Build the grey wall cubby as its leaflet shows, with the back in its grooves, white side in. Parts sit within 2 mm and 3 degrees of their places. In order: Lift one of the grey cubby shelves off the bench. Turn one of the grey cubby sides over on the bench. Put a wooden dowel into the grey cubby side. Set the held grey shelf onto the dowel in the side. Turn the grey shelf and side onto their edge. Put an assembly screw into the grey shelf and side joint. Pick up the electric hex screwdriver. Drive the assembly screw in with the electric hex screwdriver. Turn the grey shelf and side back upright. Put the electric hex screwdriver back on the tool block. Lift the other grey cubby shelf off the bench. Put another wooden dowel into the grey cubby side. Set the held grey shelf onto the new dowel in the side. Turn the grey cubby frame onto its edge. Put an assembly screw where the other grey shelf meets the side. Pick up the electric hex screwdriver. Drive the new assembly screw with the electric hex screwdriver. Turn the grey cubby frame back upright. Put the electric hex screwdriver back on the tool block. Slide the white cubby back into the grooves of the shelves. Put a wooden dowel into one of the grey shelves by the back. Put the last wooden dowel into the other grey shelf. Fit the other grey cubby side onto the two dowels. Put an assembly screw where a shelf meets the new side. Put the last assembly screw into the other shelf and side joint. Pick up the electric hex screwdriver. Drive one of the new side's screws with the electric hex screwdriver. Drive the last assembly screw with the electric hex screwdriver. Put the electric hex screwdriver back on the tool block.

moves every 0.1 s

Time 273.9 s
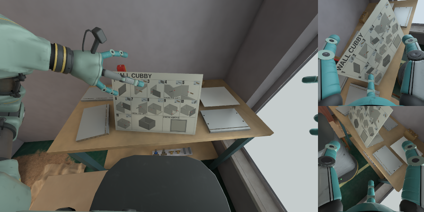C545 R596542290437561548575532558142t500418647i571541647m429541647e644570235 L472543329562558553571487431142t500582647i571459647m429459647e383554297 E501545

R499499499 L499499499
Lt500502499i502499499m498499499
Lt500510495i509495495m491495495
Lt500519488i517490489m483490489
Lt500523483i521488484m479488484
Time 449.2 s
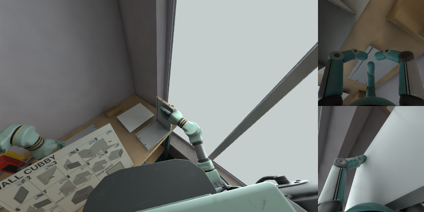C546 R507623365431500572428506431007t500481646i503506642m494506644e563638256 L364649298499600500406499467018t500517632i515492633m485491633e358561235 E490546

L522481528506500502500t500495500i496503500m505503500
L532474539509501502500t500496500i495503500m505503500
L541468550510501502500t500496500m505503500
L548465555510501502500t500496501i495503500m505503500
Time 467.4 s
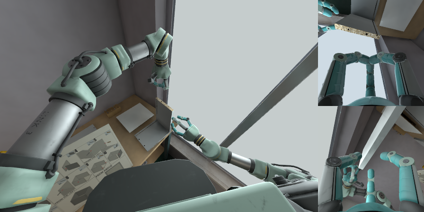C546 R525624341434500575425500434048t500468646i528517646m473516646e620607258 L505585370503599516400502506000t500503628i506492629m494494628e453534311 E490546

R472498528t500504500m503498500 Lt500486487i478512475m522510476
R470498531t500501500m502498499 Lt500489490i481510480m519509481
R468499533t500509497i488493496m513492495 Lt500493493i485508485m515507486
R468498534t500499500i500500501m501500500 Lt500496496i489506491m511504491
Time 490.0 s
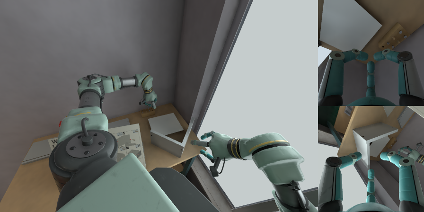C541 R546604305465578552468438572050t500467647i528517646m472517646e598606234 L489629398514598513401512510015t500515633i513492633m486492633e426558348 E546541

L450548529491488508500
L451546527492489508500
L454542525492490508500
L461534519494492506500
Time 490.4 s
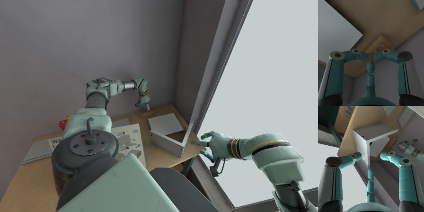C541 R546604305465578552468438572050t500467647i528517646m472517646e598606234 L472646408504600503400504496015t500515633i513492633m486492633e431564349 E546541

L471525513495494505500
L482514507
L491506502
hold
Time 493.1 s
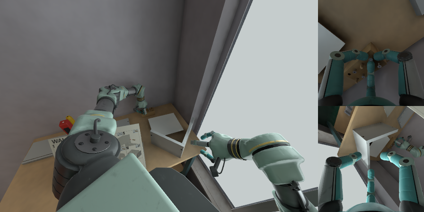C541 R546604305465578552468438572050t500467647i528517646m472517646e598606235 L466660411500600500400500492014t500515633i513492633m488493632e440573351 E546541

hold
hold
Lm498499501
hold
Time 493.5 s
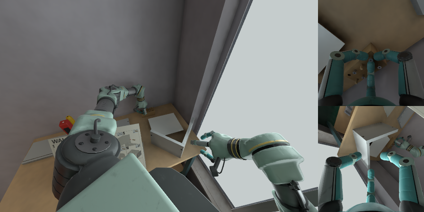C541 R546604305465578552468438572050t500467647i528517646m472517646e598606235 L466661411500600500400500492014t500515633i513492633m488493632e440573351 E546541

Lm497499502
Lt500499500i499500500m498499502
Lt500495500i496502500m503502501
hold
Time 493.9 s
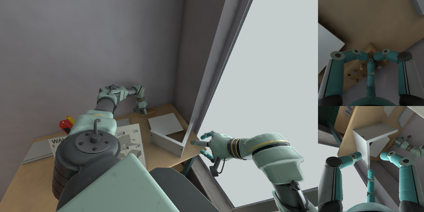C541 R546604305465578552468438572050t500467647i528517646m472517646e598606235 L466661411500600500400500492012t500514633i513493633m488493633e440573351 E546541

Lt500495500i496503500m504502500
Lt500501500i496503500m500499500
Lt500499499i498501498m503501498
Lt500496497i495503496m506503496
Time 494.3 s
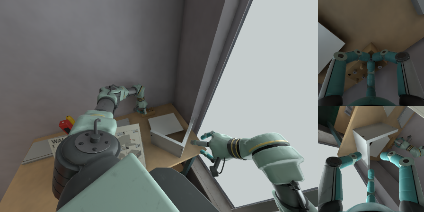C541 R546604305465578552468438572050t500467647i528517646m472517646e598606234 L466661411500600500400500492007t500512633i510495633m489494633e440573351 E546541

Lt500493496i493504494m509505494
hold
hold
Li494503496
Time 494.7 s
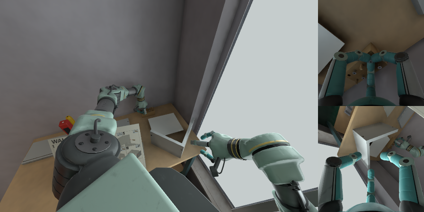C541 R546604305465578552468438572050t500467647i528517646m472517646e598606234 L466661411500600500400500492002t500509631i508496631m492495631e441573350 E546541

hold
hold
hold
hold
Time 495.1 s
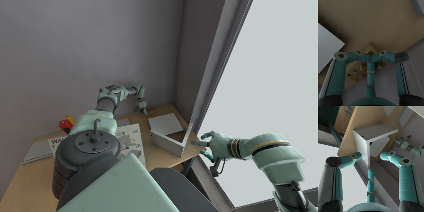C541 R546604305465578552468438572050t500467647i528517646m472517646e598606234 L466661411500600500400500492002t500509631i508496631m492495631e441573350 E546541

hold
L499497497
hold
hold
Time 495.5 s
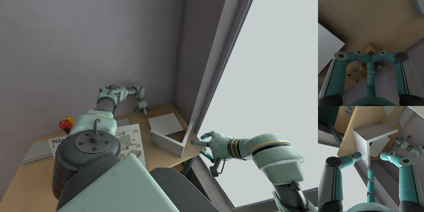C541 R546604305465578552468438572050t500467647i528517646m472517646e598606234 L466661410500600500400500492002t500509631i508496631m492495631e440573350 E546541

hold
L500498498
Lm505505496
R498501496501498499500 L500497498
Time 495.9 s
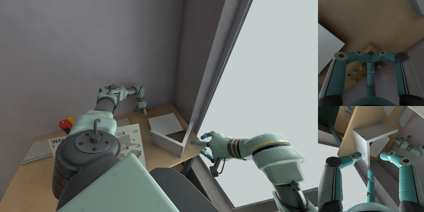C541 R546604305465578552468438572050t500467647i528517646m472517646e598606234 L466661410500600500400500492002t500509631i508496631m492495631e440573350 E546541

R496504492502496497500 L500496498
R492511485504491494500 L500493498
R489518478506487491500 L500489498
R487521475507485490500 L500485498
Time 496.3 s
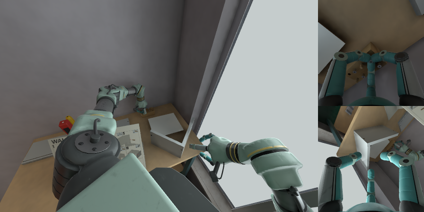C541 R544606302465578552460438567050t500467647i528517646m472517646e597608232 L466660410500600500400500492002t500509631i508496631m492496631e440572350 E546541

R489519477506487491500e488523483 L500481498
R492513483504490494500 L500478498
L500475498
R498502495501497498500 L500472498
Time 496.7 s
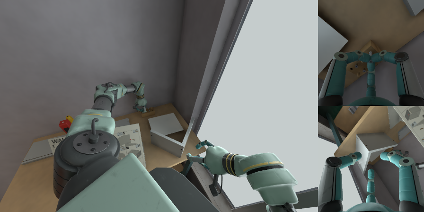C541 R541612297465578551448438559050t500467647i528517646m472517646e594614227 L466654411500600500400500492002t500509631i508496631m492496631e437569351 E546541

L500469498
L500468498
L500471498
L500478498
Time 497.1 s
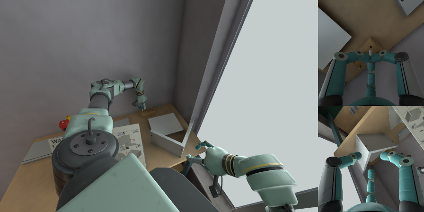C541 R541612297465578551447438558050t500467647i528517646m472517646e594614227 L466646410500600500400500492002t500509631i508496631m492496631e434565350 E546541

hold
hold
hold
hold
hold
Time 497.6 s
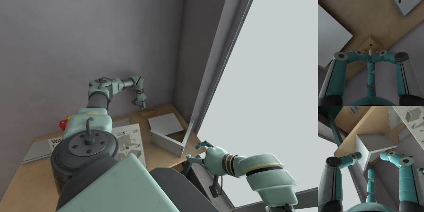C541 R541612297465578551447438558050t500467647i528517646m472517646e594614227 L466643411500600500400500492002t500509631i508496631m492496631e434564350 E546541

hold
hold
R500499498
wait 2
B500499500
B499491499
B497477499
R502498496 B495461498
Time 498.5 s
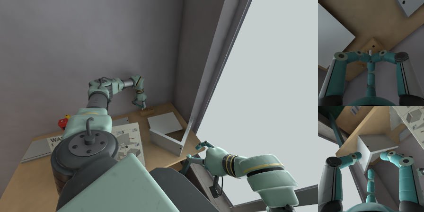C542 R542612295465579551446439558050t500467647i528517646m472517646e595614226 L467644409500600499400500492002t500509631i508496631m492496631e435563349 E546541

B494448497
B493439496
B492436497
B492439497
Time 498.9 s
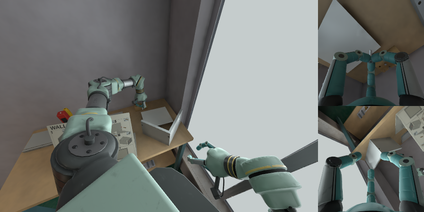C541 R542612296465578552447438558050t500467647i528517646m472517646e592614230 L466642411500600501400500492002t500509631i508496631m492496631e430563354 E546541

B493448497
B495460498
B497475499
hold
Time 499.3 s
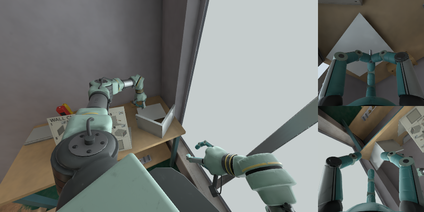C541 R541612298465578552447438558050t500467647i528517646m472517646e592614230 L465642412500600500400500492002t500509631i508496631m492496631e432564353 E546541

hold
Lt500495497i495503497m506503497
hold
hold
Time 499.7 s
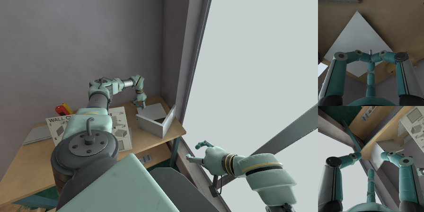C541 R541612296465579551447439558050t500467647i528517646m472517646e595614226 L466644410500600500400500492002t500509631i508495631m492496632e435564349 E546541

hold
hold
hold
hold
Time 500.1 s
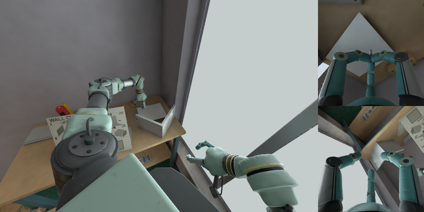C541 R541612297465578551447438558050t500467647i528517646m472517646e594614227 L466643411500600500400500492002t500509631i508495631m492496632e433564351 E546541

L503494496501501498500
L508487491502502496500
L518475482504504492500
L526467474505506489500
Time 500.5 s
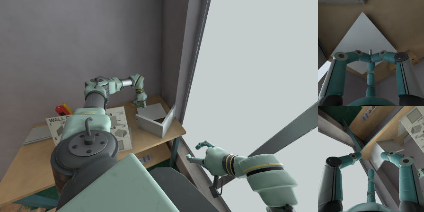C541 R541612296465578551447438558050t500467647i528517646m472517646e594614227 L469639408505600502400505494002t500509631i508495631m492496632e431562349 E546541

L535463466506508485500
L541464462506509483500
R500499498 L546468457505510481500
L549472454504510481500
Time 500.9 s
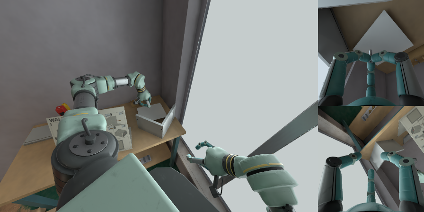C541 R542612297465578551447438558050t500467647i528517646m472517646e594614227 L482629398522597507402522504002t500509631i508495631m492496632e421558345 E546541

L551477451503510480500
L552481449502509480500
L552484447501509479500
L553487446500508479500
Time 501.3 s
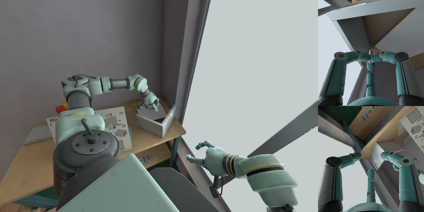C541 R542612296465578551447438558050t500467647i528517646m472517646e594614227 L498624383542591507410540514002t500509631i508495631m492496632e415556342 E546541

L551490445499508479500
L551492445498507478500
L549493445497506478500m506504495
L548494445496505478500
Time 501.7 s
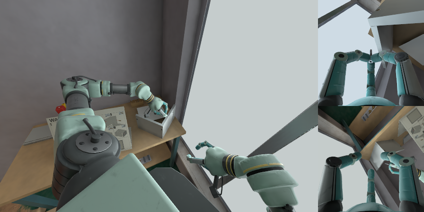C541 R542612297465578551447438558050t500467647i528517646m472517646e594614227 L514621367561579502422559519002t500509631i508495631m492496632e414556341 E546541

L546494445495504477500
L545495445494503477500
L542495446492502476500
L540495449491501477500e512516506
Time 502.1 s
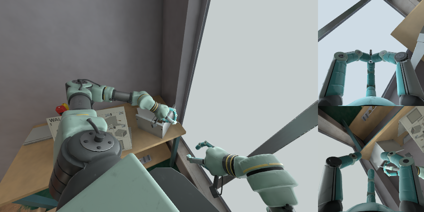C541 R542612297465578551447438558050t500467647i528517646m472517646e594614227 L527620351578563495439577517002t500509631i508495631m492496631e416560342 E546541

L535496454491499478500
L530496459491498480500
L525496464491498482500e506532497
L519496471492498484500e501540491
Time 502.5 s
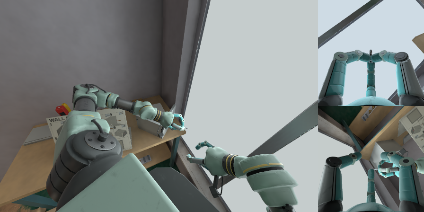C541 R541612297465578551447438558050t500467647i528517646m472517646e594614227 L537619340589545491456589508002t500509631i508495631m492496631e418566343 E546541

L514497476492498487500e497544486
L510498482493497488500e495545482
L509499482492495487500e494551476
L509500481489492484500e493561466
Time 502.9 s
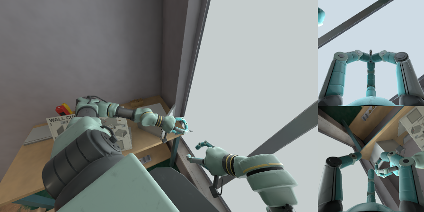C541 R541612297465578551447438558050t500467647i528517646m472517646e594614227 L541618334594532491468595500002t500509631i508495631m492496631e417579338 E546541

L507501480486488481500e492571453
L501503483482484478500e489576439
L494506488481480476500e488572430
L484511494480476477500e487559429
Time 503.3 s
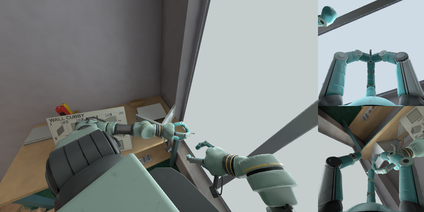C541 R541612297465578551447438558050t500467647i528517646m472517646e594614227 L542618330600510502491597479002t500509631i508496631m492496631e414600322 E546541

L476515501481474479500e486544433
L468519506481471482500e485533434
L463523510483470485500e486528433
L457525511484469488500e488525428
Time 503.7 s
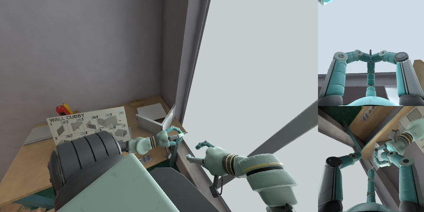C541 R542612297465578551447438558050t500467647i528517646m472517646e594614228 L534623332596495526515592463002t500509631i508496631m492496631e410612302 E546541

L453527511487469491500e491523425
L450529510488468493500e494520422
L448530508490468496500
L447530506492467498500
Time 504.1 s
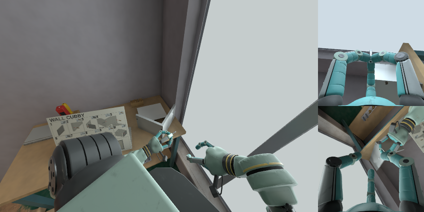C541 R542612297465578551447438558050t500467647i528517646m472517646e594614228 L518632337580493560537584460002t500509631i508496631m492496631e407618280 E546541

L448530504494467500500
L450529502495468502500
L456527502497470503500
L468521507498476504500
